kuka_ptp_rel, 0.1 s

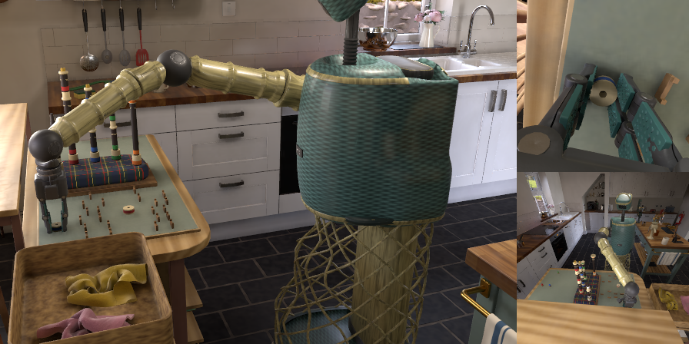R joints 107 -2 46 52 134 69 123, 943 100 30, 0 1 -100, -99 -11 0, 26. Torso joints 587. Base. Camera 724 1599 741, -22 -91 -36, -97 23 1

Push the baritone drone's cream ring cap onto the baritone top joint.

PTP_REL {A1 0.71, A2 0.23, A3 0.29, A4 0.30, A5 0.10, A6 0.53, A7 -0.21}
GRIP(0.7)
